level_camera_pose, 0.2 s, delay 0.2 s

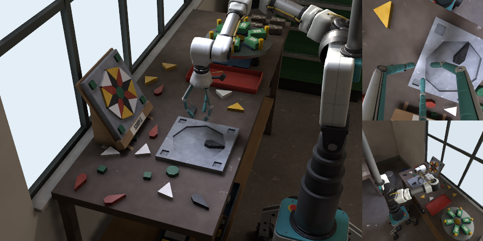R 68 1104 1467, 0 100 0, -45 0 -89, 50, tips 0 -32 199, 27 16 200, -27 16 200. Base. Camera 1974, -1 61 79, 100 1 0
R517776617500600500455500411050t500500500i500500500m500500500 B500500500

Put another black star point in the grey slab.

R511779644500600500490500400050
